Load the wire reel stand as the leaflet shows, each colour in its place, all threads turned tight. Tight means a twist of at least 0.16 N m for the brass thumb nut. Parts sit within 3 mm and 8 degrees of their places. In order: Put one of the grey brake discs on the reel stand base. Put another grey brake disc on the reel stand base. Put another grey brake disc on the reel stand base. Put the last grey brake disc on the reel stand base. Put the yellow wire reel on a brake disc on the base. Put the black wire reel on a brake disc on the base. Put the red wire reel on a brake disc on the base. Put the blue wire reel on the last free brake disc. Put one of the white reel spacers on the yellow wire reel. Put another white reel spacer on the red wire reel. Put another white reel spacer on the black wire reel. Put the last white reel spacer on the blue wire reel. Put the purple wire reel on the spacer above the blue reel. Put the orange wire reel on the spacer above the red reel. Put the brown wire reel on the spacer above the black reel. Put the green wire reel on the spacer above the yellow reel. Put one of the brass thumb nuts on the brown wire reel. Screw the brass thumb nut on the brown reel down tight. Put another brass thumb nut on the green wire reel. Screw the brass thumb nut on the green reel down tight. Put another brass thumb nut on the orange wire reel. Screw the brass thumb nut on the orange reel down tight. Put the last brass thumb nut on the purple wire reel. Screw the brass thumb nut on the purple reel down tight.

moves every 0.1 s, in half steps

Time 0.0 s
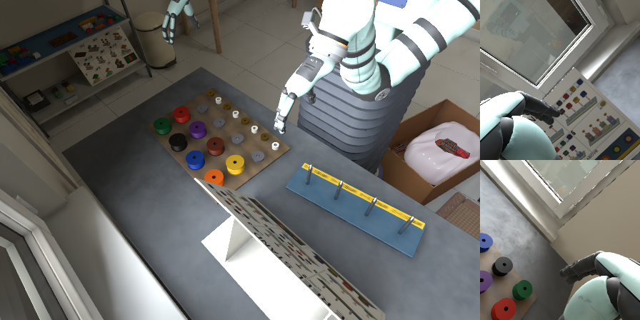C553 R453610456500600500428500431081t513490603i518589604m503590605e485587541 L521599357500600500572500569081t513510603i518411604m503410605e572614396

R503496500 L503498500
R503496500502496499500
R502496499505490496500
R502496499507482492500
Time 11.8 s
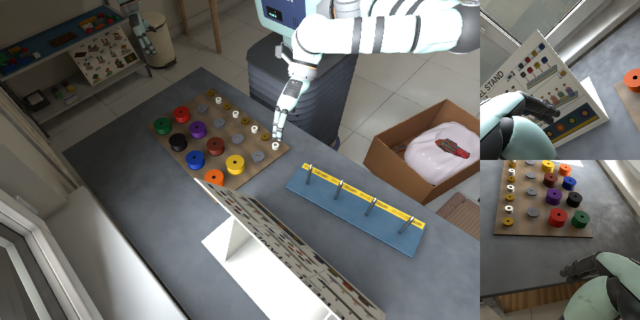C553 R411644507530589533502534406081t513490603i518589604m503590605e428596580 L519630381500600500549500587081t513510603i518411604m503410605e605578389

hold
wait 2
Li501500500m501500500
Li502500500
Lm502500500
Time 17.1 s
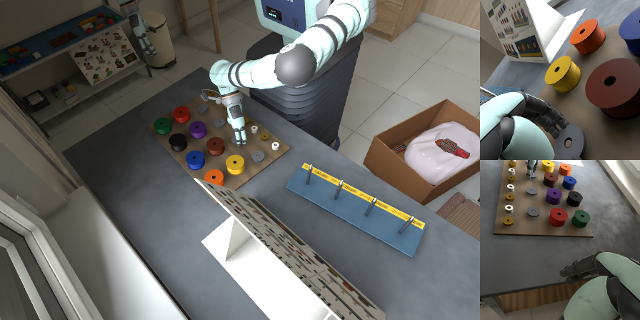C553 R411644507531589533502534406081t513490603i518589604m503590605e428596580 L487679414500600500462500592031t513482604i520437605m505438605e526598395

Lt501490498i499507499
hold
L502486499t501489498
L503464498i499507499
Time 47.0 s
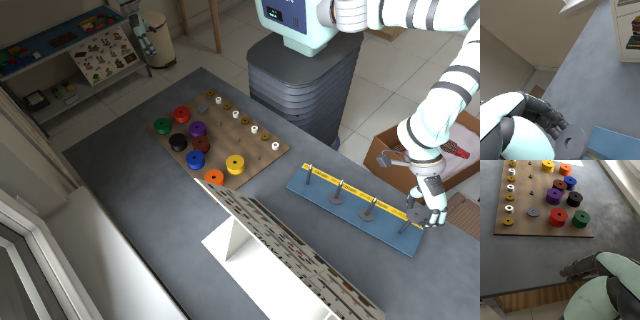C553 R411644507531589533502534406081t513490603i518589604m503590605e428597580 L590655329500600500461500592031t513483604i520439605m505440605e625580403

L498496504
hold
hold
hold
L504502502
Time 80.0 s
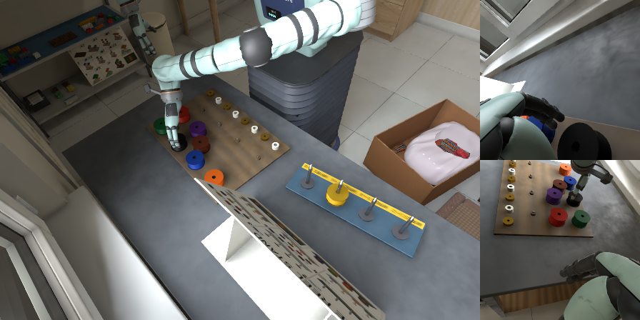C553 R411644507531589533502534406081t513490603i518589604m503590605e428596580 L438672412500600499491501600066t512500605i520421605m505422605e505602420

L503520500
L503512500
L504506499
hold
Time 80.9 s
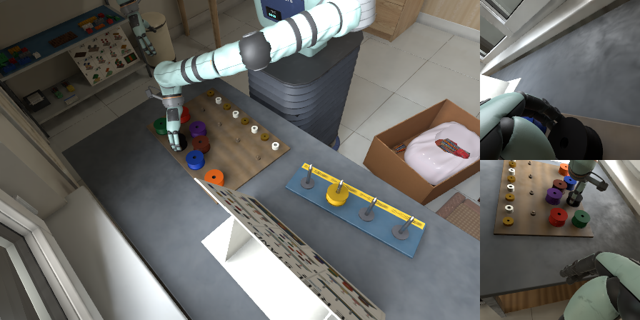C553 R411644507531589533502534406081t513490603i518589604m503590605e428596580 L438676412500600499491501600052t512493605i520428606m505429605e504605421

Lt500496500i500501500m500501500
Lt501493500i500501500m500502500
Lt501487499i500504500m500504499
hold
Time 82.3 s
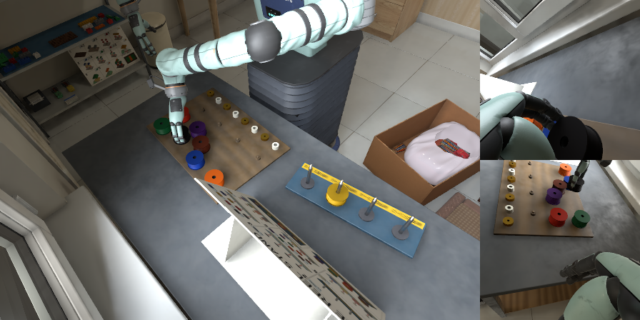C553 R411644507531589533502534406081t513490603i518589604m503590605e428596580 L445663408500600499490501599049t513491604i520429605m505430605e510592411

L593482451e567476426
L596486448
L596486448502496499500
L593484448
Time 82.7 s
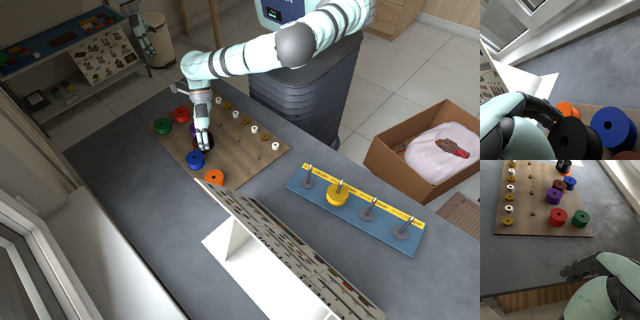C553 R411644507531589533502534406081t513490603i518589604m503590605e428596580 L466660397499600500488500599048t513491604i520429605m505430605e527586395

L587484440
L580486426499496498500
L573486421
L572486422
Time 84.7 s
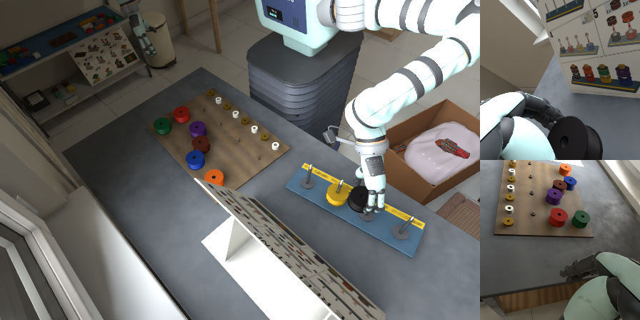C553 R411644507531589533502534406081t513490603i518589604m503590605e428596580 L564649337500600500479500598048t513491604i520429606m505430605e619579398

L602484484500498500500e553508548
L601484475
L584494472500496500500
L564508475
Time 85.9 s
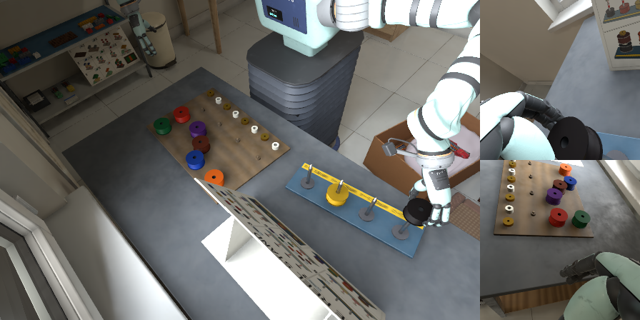C553 R411644507531589533502534406081t513490603i518589604m503590605e428597580 L590650329500600500476500597049t512491605i520430606m505430605e629580407

L498506501
L497510502
L500514503
L501516502
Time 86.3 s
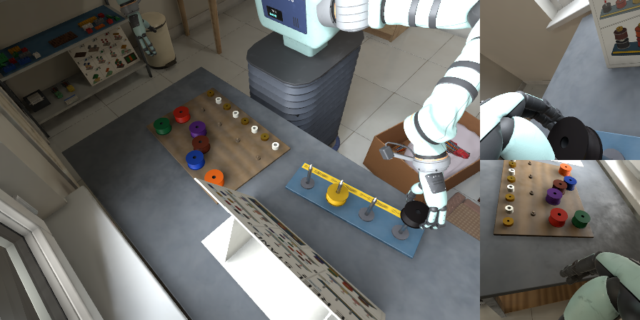C553 R411644507531589533502534406081t513490603i518589604m503590605e428597580 L590654329500600500476500597049t512491605i520430606m505430605e628580406

L501514502
L501508502
hold
hold
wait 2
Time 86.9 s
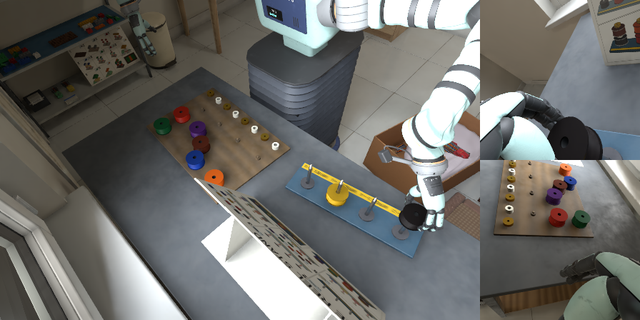C553 R411644507531589533502534406081t513490603i518589604m503590605e428597580 L590656329500600500476500597049t512491605i520430606m505430605e627580405

L500496503
L498496504
hold
hold
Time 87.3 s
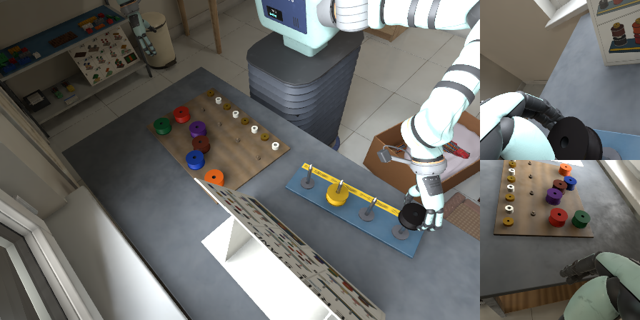C553 R411644507531589533502534406081t513490603i518589604m503590605e428597580 L590656329500600500476500597048t512491605i520430606m505430605e627580405

L500508503
L500526503
L500544503t502486498i498507499m501507499
L500556503
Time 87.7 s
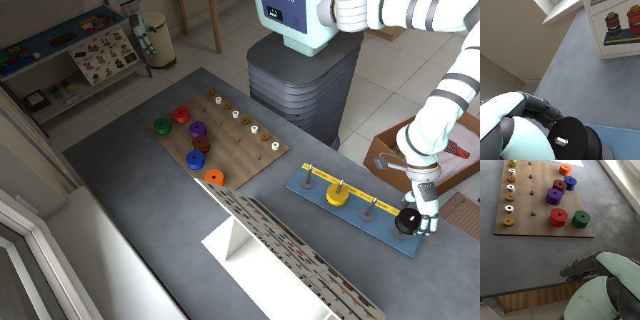C553 R411644507531589533502534406081t513490603i518589604m503590605e428597579 L590664329501600500476500597049t512491604i519430606m505430605e624580402

L500554503
L500542503
L500526503
L500514503t501490499i500506499m500506499
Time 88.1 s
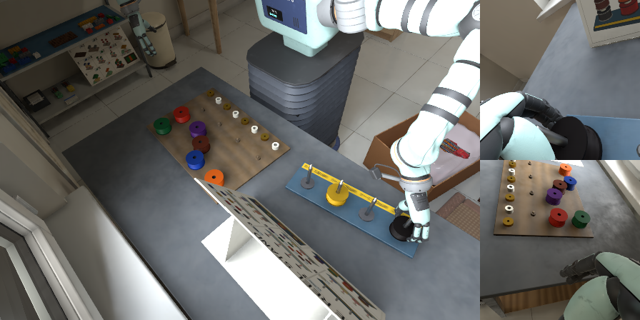C553 R411644506531589533502534406081t513490603i518589604m503590605e428597579 L590673329500600500476500597049t513491604i519429605m506430605e620581398

L498504501t500497500i500502500m500502500
Lt500501500i500499500m500499500
L500496503t500501500
Lt501502500i500498500m500498500
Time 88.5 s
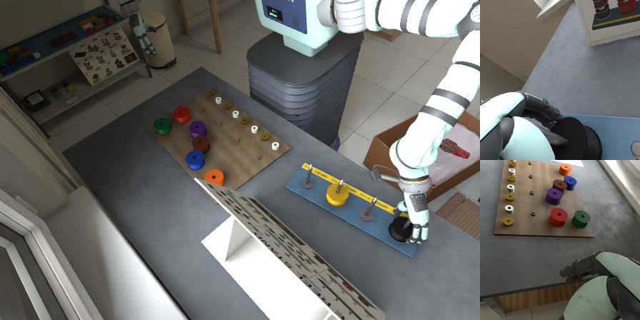C553 R411644507531589533502534406081t513490603i518589604m503590605e428597580 L589674329500600500476500597052t512493604i519428605m505428605e619582397

Lt501502500i500498500m500498500
Lt501505500i500495500m500495500
Li500497500
Lt500503500m500498500
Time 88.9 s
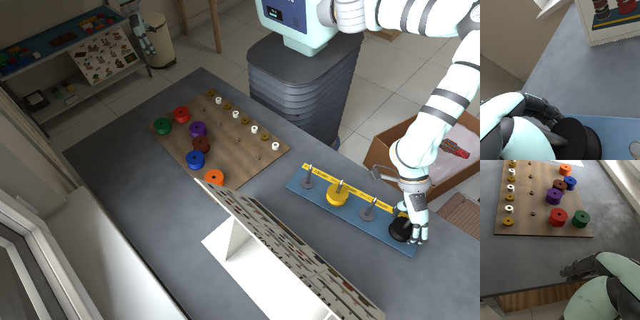C553 R411644507531589533502534406081t513490603i518589604m503590605e428597580 L589674329500600500476500597061t513498604i520424605m506424605e619582397

Lt500501500
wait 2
L501474502500502500500t500502500i500497500m500497500
L501448502500504500500
L501422502500506500500m500498500
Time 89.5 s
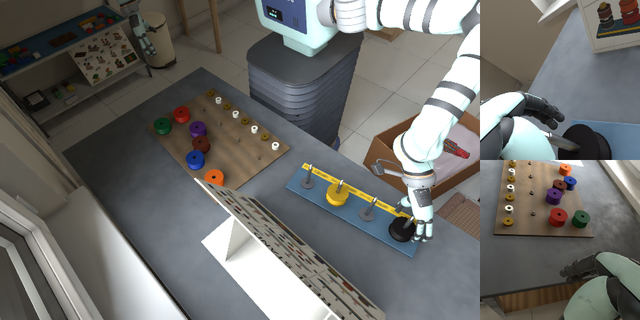C553 R411644507531589533502534406081t513490603i518589604m503590605e428596580 L589666329500600500478500597065t513499604i520422605m506422605e622581400

L495408506501508502500
L472424523501508502500
L447450537500508500500
L422478533500508500500
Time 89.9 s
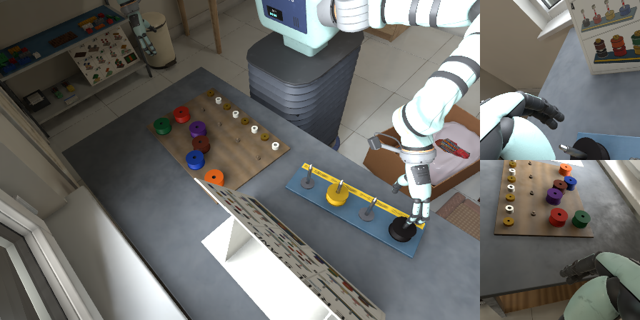C553 R411644507531589533502534406081t513490603i518589604m503590605e428597580 L581652334500600500484500599066t513500604i520421605m506421605e628579406

L406498525500508500500
L400506517500508500500
L400506512500508500500
L399506515500508500500
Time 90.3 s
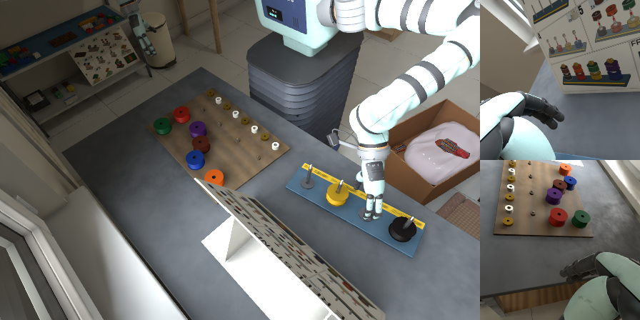C553 R411644506531589533502534406081t513490603i518589604m503590605e428597579 L559654338501600500490500599066t513500604i520421605m506421605e618579397

L399504518501508502500
L401502524501508502500
L401502528498508501500
L405504533498508501500e427504465
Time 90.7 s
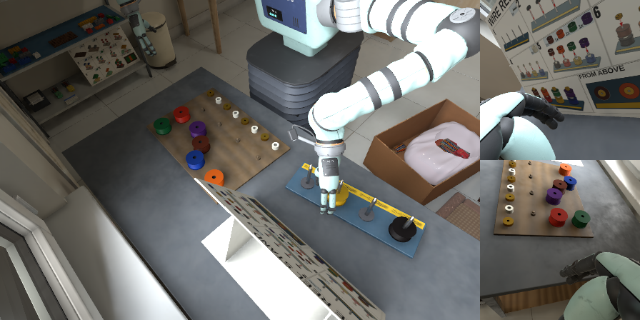C553 R411644507531589533502534406081t513490603i518589604m503590605e428596580 L536655344500600500496500600066t513500604i520421605m506421605e604581388

L406504538501508502500e423498470
L407502542500508500500e420504472
L409502545500508500500e423506477
L413502550501508502500e420506482
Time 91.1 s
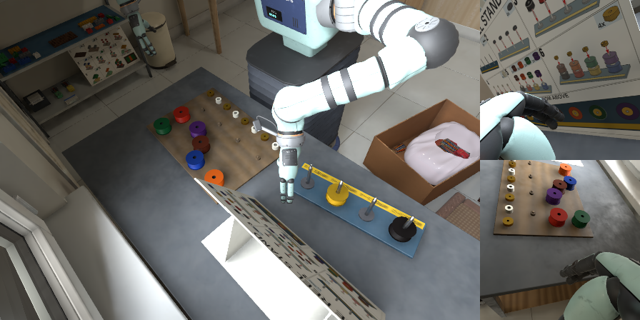C553 R411644507531589533502534406081t513490603i518589604m503590605e428596580 L515657353500600500502500600066t513500604i520421605m506421605e587581382

L416502555501508502500
L420502560500508500500
L420502564498508501500
L423502567498508501500
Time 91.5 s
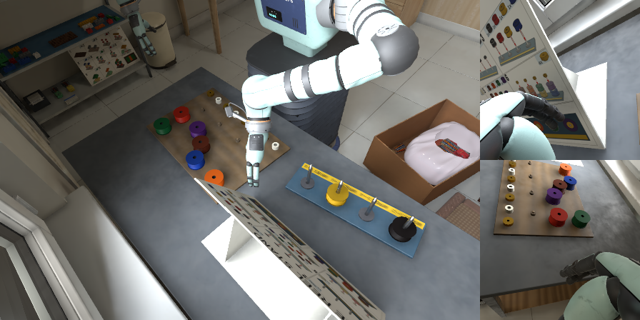C553 R411644507531589533502534406081t513490603i518589604m503590605e428596580 L497658367500600499508501600066t513500604i520421605m506421605e569582380

L428504571501508502500
L430504574501508502500
L434502576500508500500
L440502580500508500500
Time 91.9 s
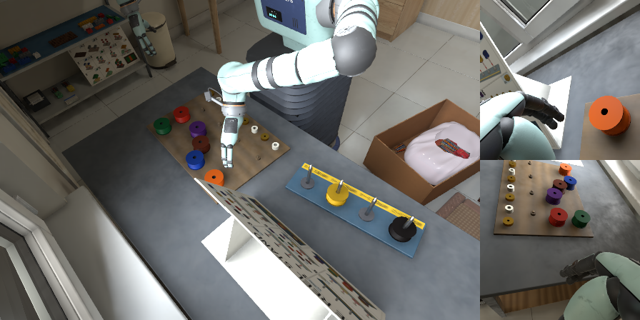C553 R411644507531589533502534406081t513490603i518589604m503590605e428596580 L481659384500600499514501599066t513500604i520421605m506421605e551583383

L442504583501508502500
L447504587501508502500
L451504589501508502500
L455504591500508500500
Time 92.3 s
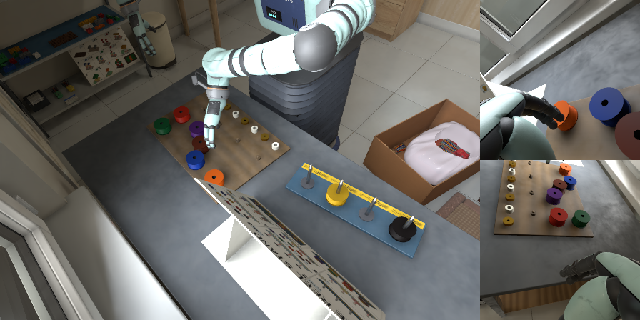C553 R411644507531589533502534406081t513490603i518589604m503590605e428596580 L469661404500600500519500598066t513500604i520421605m506421605e534585390

L459504593500508500500
L461504591501508502500
L461506591501508502500e436504558
L450506584501506502500e434506566
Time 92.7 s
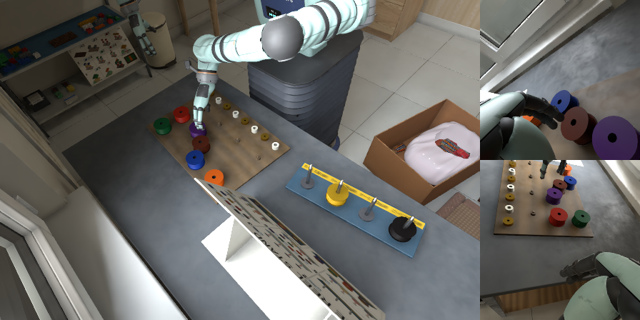C553 R411644507531589533502534406081t513490603i518589604m503590605e428596580 L460662424500600499525501597066t513500604i520421605m506421605e519585402

L438504578500508500500e438516568
L430504570500508500500
L425504560501508502500
L433508550501508502500
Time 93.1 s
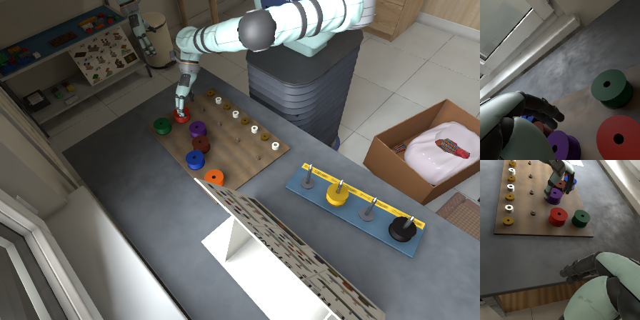C553 R411644507531589533502534406081t513490603i518589604m503590605e428596580 L444665439501600500530500595066t513500604i520421605m506421605e506589418

L447512539501508502500
L469514523500508503500
L487514510500506503500
L497510502
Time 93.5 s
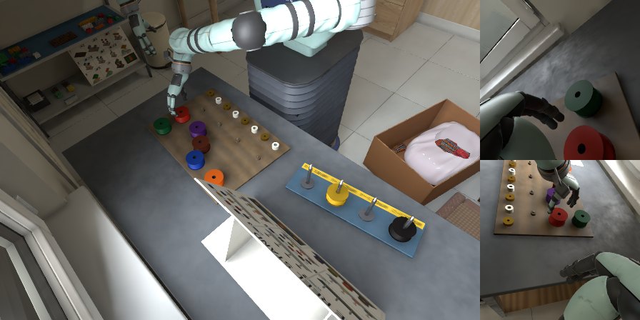C553 R411644507531589533502534406081t513490603i518589604m503590605e428596580 L437668444501600500534500594066t513500604i520421605m506421605e502594427

hold
hold
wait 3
L503496498
L505496496
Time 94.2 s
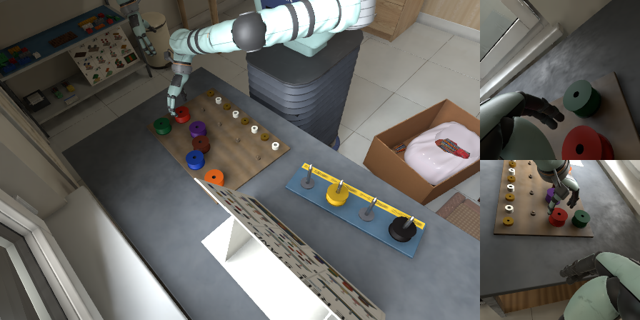C553 R411644507531589533502534406081t513490603i518589604m503590605e428596580 L437669444500600500535500594066t513500604i520421605m506421605e502595427

hold
hold
hold
L503512500
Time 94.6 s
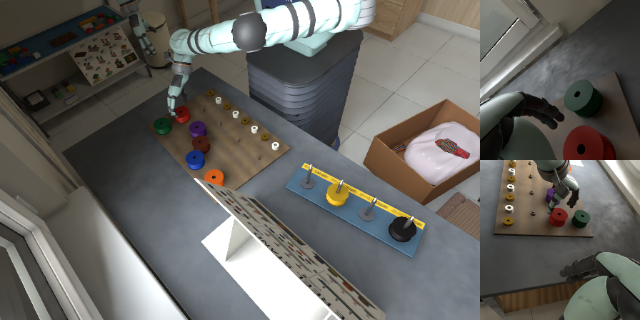C553 R411644507531589533502534406081t513490603i518589604m503590605e428596580 L437669444500600500535500594066t513500604i520421605m506421605e502595426

L503528500
L502528499
L502520499
L503512500
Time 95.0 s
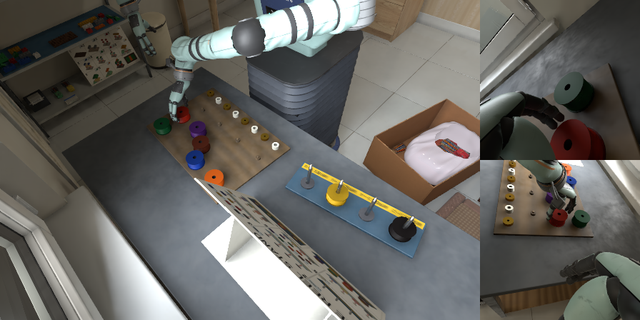C553 R411644507531589533502534406081t513490603i518589604m503590605e428596580 L437675444500600500535500594066t513500604i520421605m506421605e502599427

L504506502501500502500
L503502500
hold
hold
Lt500496500i500503500m500503500
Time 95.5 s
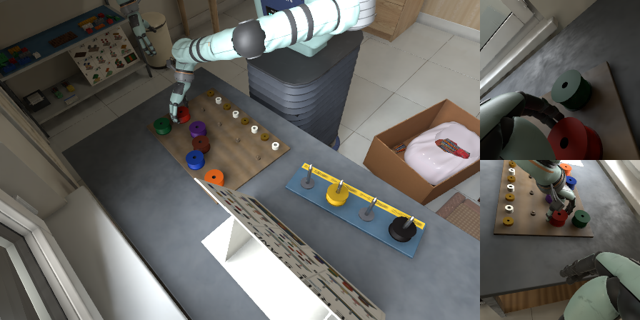C553 R411644507531589533502534406081t513490603i518589604m503590605e428596580 L437676444500600500535500594065t513499604i520421605m506422605e502600427

Lt500491500i500509500m500508500
Lt500498500i500501500m500502500
Lt500493500i500503500m500503499
Lt500489500i500505500m500505499
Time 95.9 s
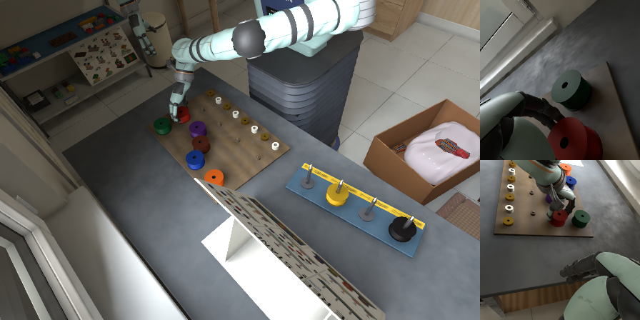C553 R411644507531589533502534406081t513490603i518589604m503590605e428596580 L437676444500600500535500594054t513493604i520426605m506427605e502600427

Lt501484499i500508500m500507499
Li500507500
Lt501486499i500508500m500507500
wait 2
L503474500m500507499
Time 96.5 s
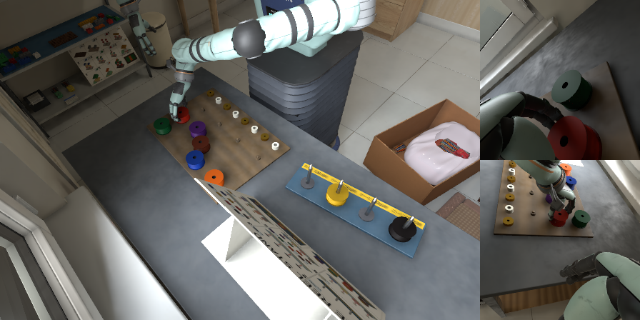C553 R411644507531589533502534406081t513490603i518589604m503590605e428596580 L437675444500600500535500594049t513490605i520428605m506429605e502600427

L508448497500498500500e504474489
L528436481500496500500
L551438465500494500500
L570456450
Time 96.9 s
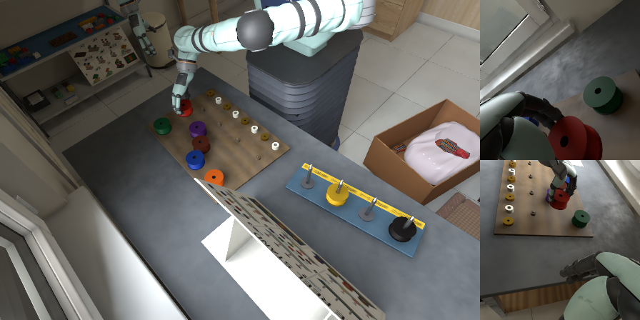C553 R411644507531589533502534406081t513490603i518589604m503590605e428596580 L444663438499600500532500595049t513490605i520428605m506429605e505590420

L582476439500496500500
L582484429499494498500
L577484423500494497500e562480432
L563484414500494497500e567490433
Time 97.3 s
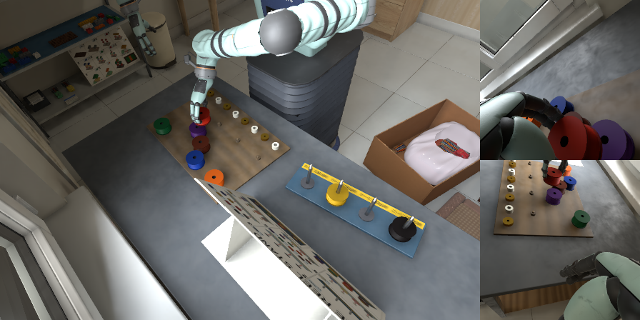C553 R411644507531589533502534406081t513490603i518589604m503590605e428596580 L461660422499600500529500596049t513490605i520428605m506429605e518583404

L550484403
L545484399499496498500
L549486401500494500500
L554486405500494500500
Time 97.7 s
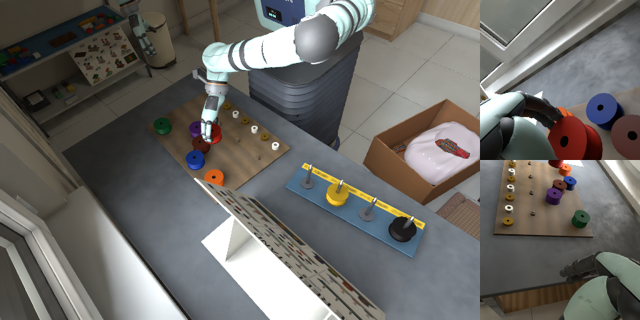C553 R411644507531589533502534406081t513490603i518589604m503590605e428596580 L471657400499600500525500597049t513490605i520428605m506429605e534580391

L556486408499494498500
L560486410
L564488412500496500500
L569488419500494500500
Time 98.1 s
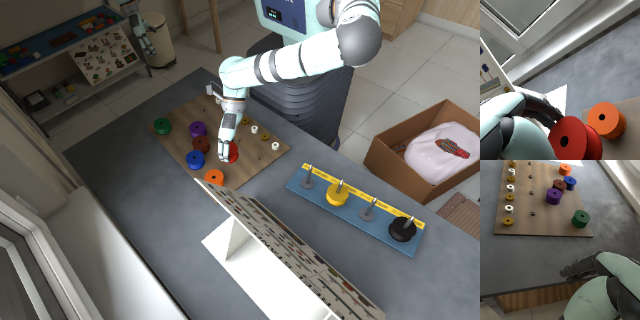C553 R411644507531589533502534406081t513490603i518589604m503590605e428596580 L484655380500600500522500598049t513490605i520428605m506429605e552578384

L573486421
L578486424499496498500
L582488429500494500500
L586488434498494501500
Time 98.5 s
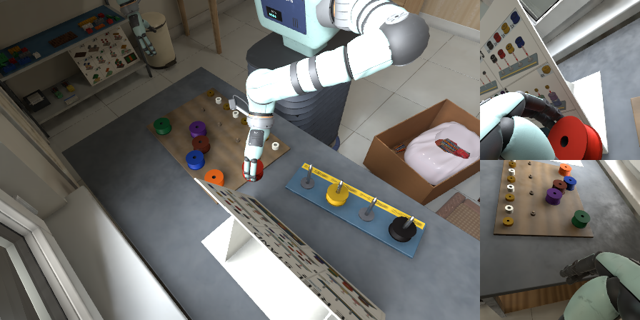C553 R411644507531589533502534406081t513490603i518589604m503590605e428596580 L501653363500600501518500598049t513490605i520428605m506429605e572578381

L588488437
L591488442500496500500
L594488445500494500500
L596488451499494498500
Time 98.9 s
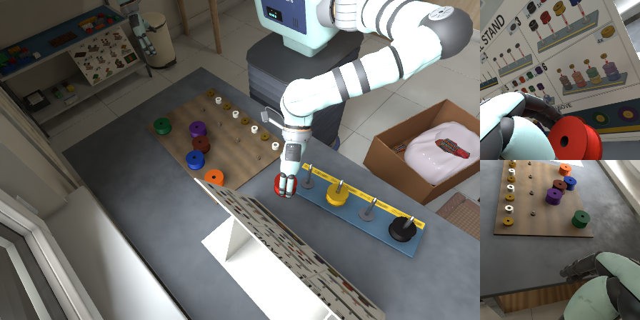C553 R411644507531589533502534406081t513490603i518589604m503590605e428596580 L521651350499600500515500599049t513490605i520428605m506429605e592578384

L599488459499494498500t502486498i498508499
L602486467
L605486474500496500500
L605486484500494500500
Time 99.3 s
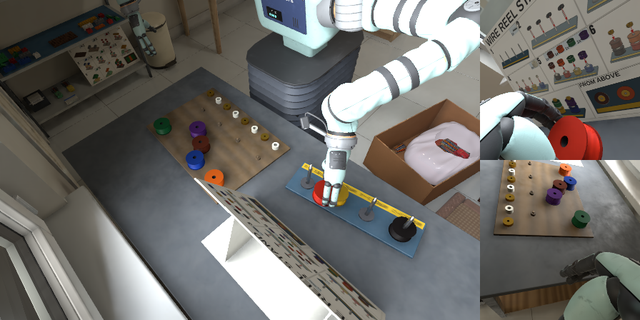C553 R411644507531589533502534406081t513490603i518589604m503590605e428596580 L544648342499600500512500599049t514490605i519428605m505429605e610579392

L606486491500494500500
L606486499
L602488504499496498500
L583498508499494498500t499486498i500508500
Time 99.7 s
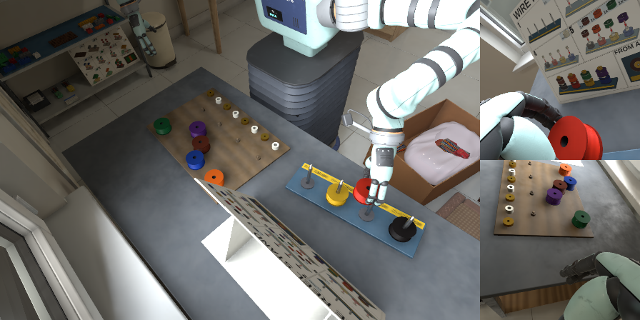C553 R411644507531589533502534406081t513490603i518589604m503590605e428597580 L567647342499600499508501600049t514490605i519428605m505429605e627580405

L558510507502494499500e525508527
L532516503502496499500e514510512
L512514503e500504500
L504506502
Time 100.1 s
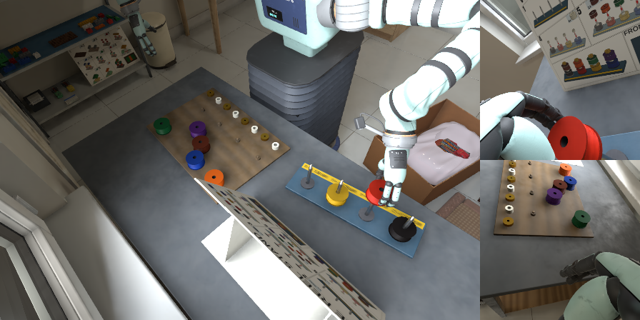C553 R411644507531589533502534406081t513490603i518589604m503590605e428597579 L573650343500600500506500600049t513490604i520429605m505429605e630581409

hold
hold
hold
hold
hold
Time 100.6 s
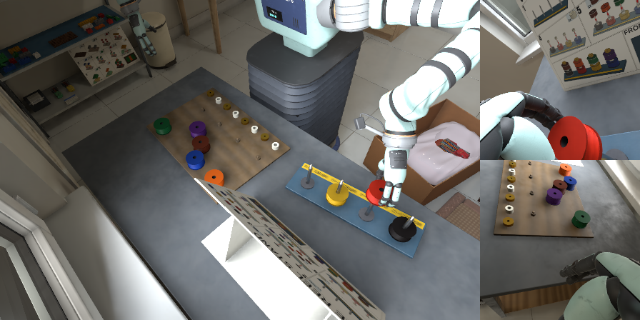C553 R411644507531589533502534406081t513490603i518589604m503590605e428597580 L573650342500600500506500600049t513490604i520429605m505429605e630581409

L500498503
L498498504
hold
hold
hold
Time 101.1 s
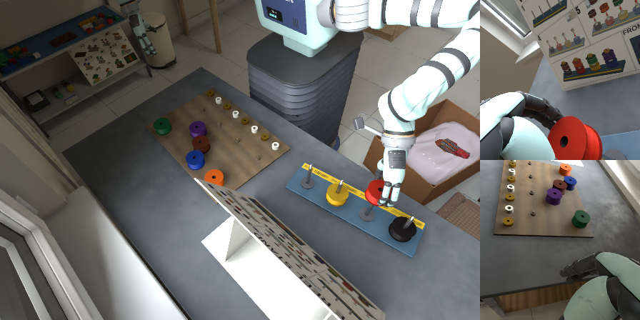C553 R411644507531589533502534406081t513490603i518589604m503590605e428597580 L572651343500600500506500600049t513490604i520429605m506429605e630581409

L501500502
L503506500
L503512500
L501516502
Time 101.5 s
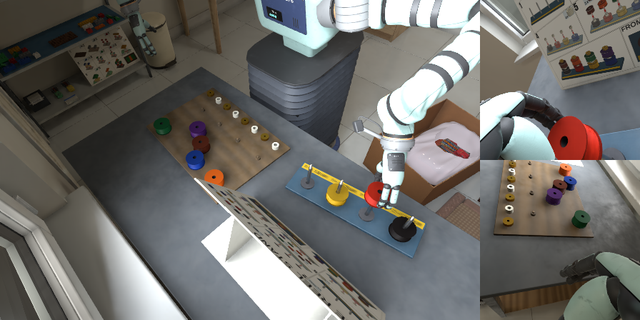C553 R411644507531589533502534406081t513490603i518589604m503590605e428597580 L573653343500600500506500600049t513490604i520429605m506429605e630581408

L501514502
L501510502
L501504502
hold
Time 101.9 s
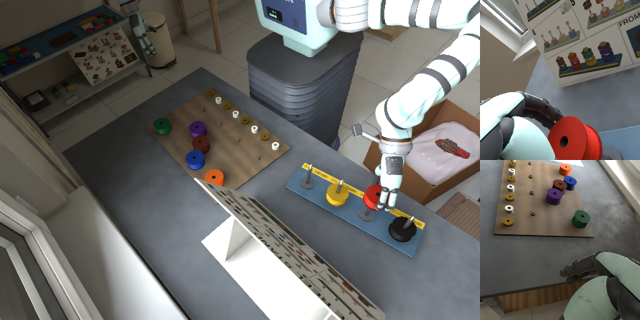C553 R411644507531589533502534406081t513490603i518589604m503590605e428597580 L573656342500600500506500600049t513490604i520429605m506429605e629581407

hold
L501510502
L501526502
L501544502
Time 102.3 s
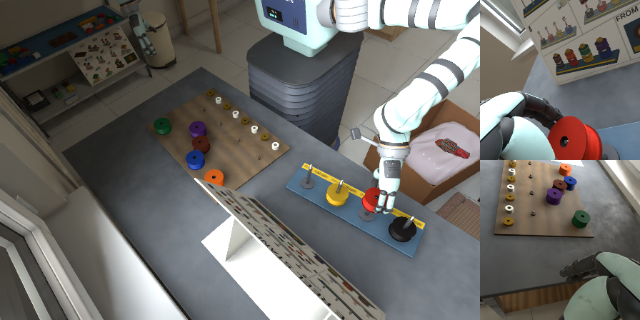C553 R411644507531589533502534406081t513490603i518589604m503590605e428597580 L573660342500600500506500600049t513490604i520429605m506429605e628581406

L500556503
L501554502
L501542502
L501526502
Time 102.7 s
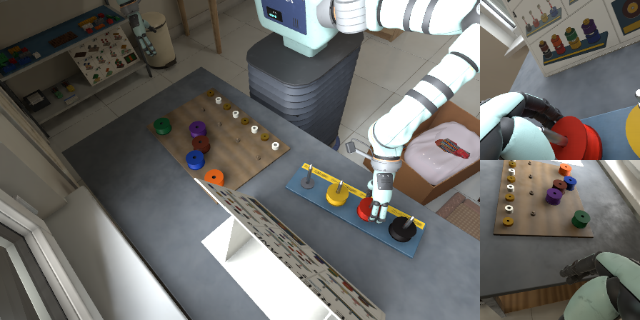C553 R411644506531589533502534406081t513490603i518589604m503590605e428597580 L572672342500600500506500600049t513491604i520429605m506429605e622581400

L501514502t501489499i499506500m500505499
Lt500496500i500502500m500502500
Lt500501500i500499500m500499500
Lt500501500i500499500m500499500
